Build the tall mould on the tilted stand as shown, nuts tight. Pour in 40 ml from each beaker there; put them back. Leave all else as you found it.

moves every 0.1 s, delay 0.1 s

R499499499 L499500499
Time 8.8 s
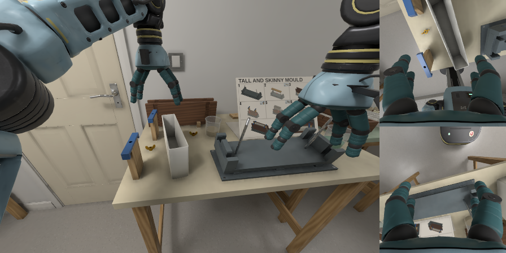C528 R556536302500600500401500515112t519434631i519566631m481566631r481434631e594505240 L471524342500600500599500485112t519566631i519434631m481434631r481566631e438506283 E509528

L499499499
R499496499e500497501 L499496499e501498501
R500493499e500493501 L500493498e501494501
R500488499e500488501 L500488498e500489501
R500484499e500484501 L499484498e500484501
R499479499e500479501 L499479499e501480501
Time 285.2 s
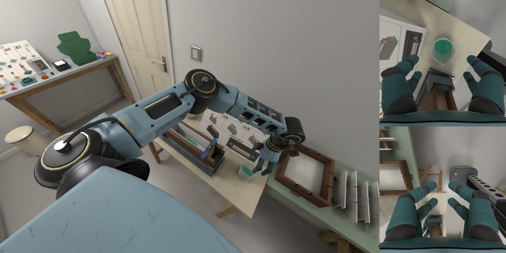C551 R608597233500600500436500423020t519482631i519518631m481518631r481482631e600548157 L571631308499600501473501404086t518551631i519449631m481449631r481551631e500550320 E539551

B512530500
B516541501
B519551501
B521557501
B523560501
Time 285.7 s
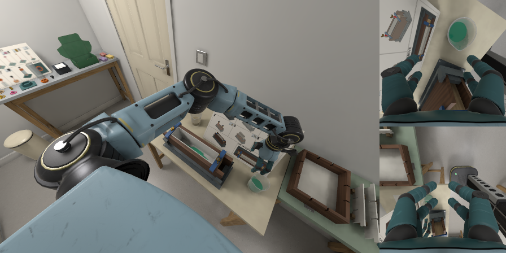C551 R607597234500600500436500423020t519482631i519518631m481518631r481482631e602548156 L571631308499600501473501404086t518551631i519449631m481449631r481551631e501550318 E539551

B523560501
B522557501
B520551500
B517543500
L499499498 B512532501
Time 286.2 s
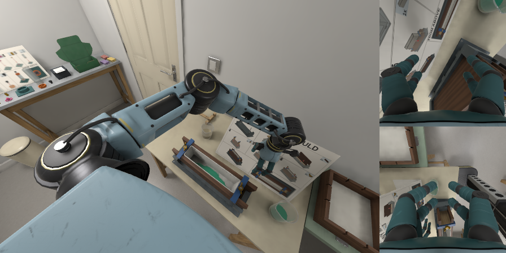C551 R608597233500600500436500423020t519482631i519518631m481518631r481482631e602548154 L572631307500600501473500404086t518551631i519449631m481449631r481551631e502550317 E539551

B507520501
hold
hold
hold
hold
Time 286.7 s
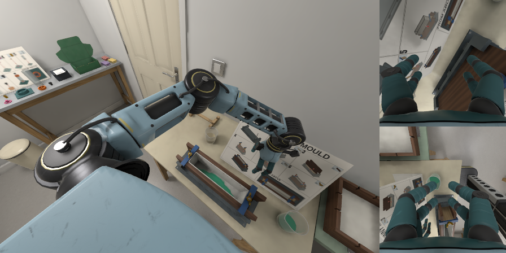C551 R608597233500600500436500423020t519482631i519518631m481518631r481482631e600548157 L572630307500600501473501404086t518551631i519449631m481449631r481551631e501550320 E539551

hold
hold
hold
hold
hold
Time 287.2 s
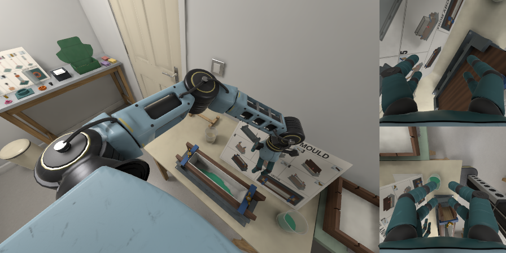C551 R608597233500600500436500423020t519482631i519518631m481518631r481482631e600548157 L572631307499600501473501404086t518551631i519449631m481449631r481551631e501550320 E539551

L497491502500498500500
L492484508500494500500
L482482523500484500500
L471487537500473500500
L463493548500465500500
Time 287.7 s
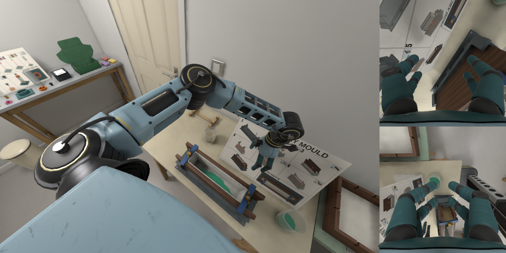C551 R608597233500600500436500423020t519482631i519518631m481518631r481482631e600548157 L568626313499600501486501401086t518551631i519449631m481449631r481551631e496547324 E539551

L458497554500460500500
L457498557500458500500
L456499558500457500500
L456499559500456500500
L455499559500456500500e462495515
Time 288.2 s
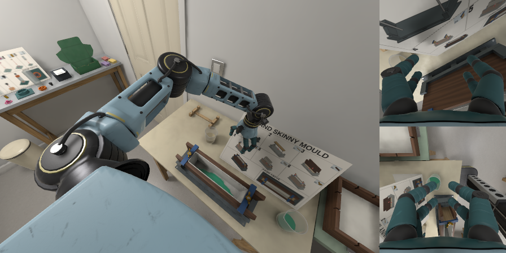C551 R608597233500600500436500423020t519482631i519518631m481518631r481482631e600548157 L554626332500600500535501406086t518551631i519449631m481449631r481551631e483545332 E539551

R498499500 L455500559500456500500
L455501558500457500500
L455506558500457500500
L457513555500459500500
L465529544500467500500
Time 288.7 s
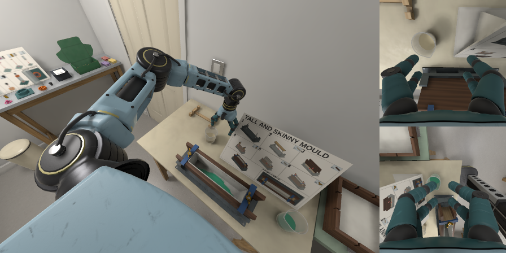C551 R608597233500600500436500423020t519482631i519518631m481518631r481482631e600548157 L536627357500600499584500446086t518551631i519449631m481449631r481551631e467544338 E539551

L475543531501477500500
L485548517501487501500
L493543507
L497529502501498500500
hold
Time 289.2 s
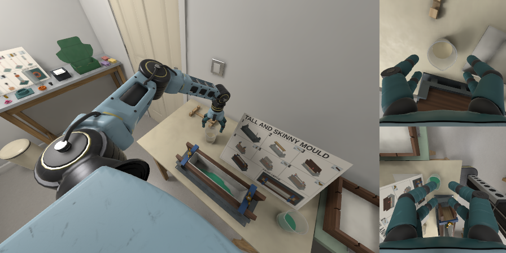C551 R608597233500600500436500423020t519482631i519518631m481518631r481482631e600548157 L530641365499600499594500465086t518551631i519449631m481449631r481551631e466551338 E539551

hold
hold
hold
hold
L499508500500499500500
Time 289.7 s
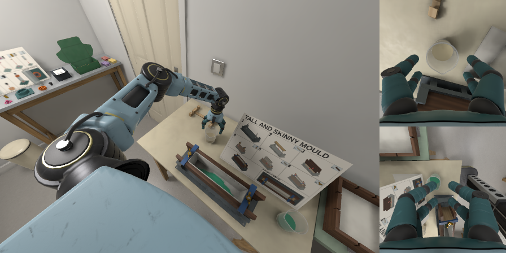C551 R608597233500600500436500423020t519482631i519518631m481518631r481482631e600548157 L530644366500600500594500465086t518551631i519449631m481449631r481551631e467554338 E539551

L499517500500498500500
L499525500
L499529499
L499529499
L499527499
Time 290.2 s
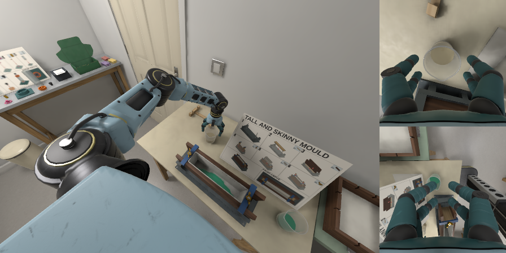C551 R608597233500600500436500423020t519482631i519518631m481518631r481482631e600548157 L530651366500600500594500466086t518551631i519449631m481449631r481551631e469558337 E539551

L498524499
L499520499
L498514499
L499508499
hold
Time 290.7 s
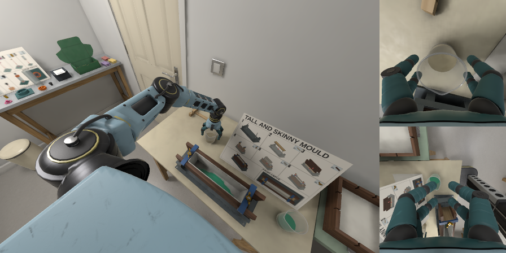C551 R608597233500600500436500423020t519482631i519518631m481518631r481482631e600548157 L530660366500600500594500466086t518551631i519449631m481449631r481551631e472564335 E539551

hold
hold
Lt500495500i500504500m500504500r500496500
hold
Lt500495500i500504500m500504500
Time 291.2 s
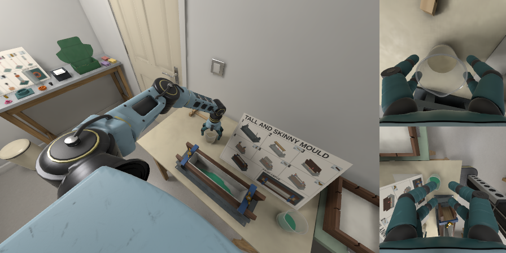C551 R608597233500600500436500423020t519482631i519518631m481518631r481482631e600548157 L530660366500600500594500466083t518549631i519450631m481450631r481550631e473564335 E539551

Lt500495500i500504500m500504500r500496500
Lt500495500i500504500m500504500r500496500
Lt500495500i500504500m500504500r500496500
Lt500495500i500504500m500504500r500496500
Lt500495500i500504500m500504500r500496500
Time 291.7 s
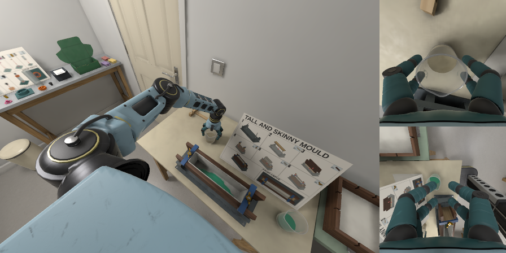C551 R608597233500600500436500423020t519482631i519518631m481518631r481482631e600548157 L530660366500600500594500466070t518542631i519455631m481456631r481544631e473564335 E539551

Lt500495500i500504500m500504500r500496500
Lt500495500i500505500m500504500r500496500
Lt500495500m500504500r500496500
Lt500495500i500505500m500505500r500496500
Lt500501500i500505500r500496500
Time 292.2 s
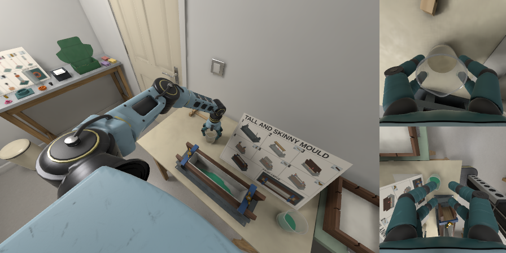C551 R608597233500600500436500423020t519482631i519518631m481518631r481482631e600548157 L530660366500600500594500466059t518536631i519460631m481460631r481539631e473564335 E539551

Lt500501500i500500499m500499500r500495500
Li500499500r500495500
Lt500498500i500502500m500502500r500498500
Lt500493499i500510499m500510499r500491499
Lt500489498i500517498m500517498r500485497
